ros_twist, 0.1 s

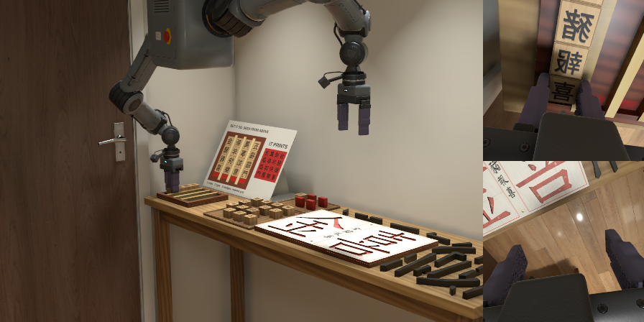R 325 -399 382, 0 0 -100, 0 -100 0, 94. L 113 564 38, 0 0 -100, 25 -97 0, 33. Base. Camera -797 -2146 692, 40 90 -19, 91 -41 -2

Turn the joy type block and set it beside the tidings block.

right_twist: {linear: {x: 0.000, y: 0.000, z: 0.000}, angular: {x: 0.00, y: 0.00, z: 0.00}}
right_gripper: {position: 0.094}
left_twist: {linear: {x: 0.003, y: 0.001, z: -0.004}, angular: {x: 0.00, y: 0.00, z: 0.00}}
left_gripper: {position: 0.048}
cmd_vel: {linear: {x: 0.000, y: 0.000}, angular: {z: 0.00}}
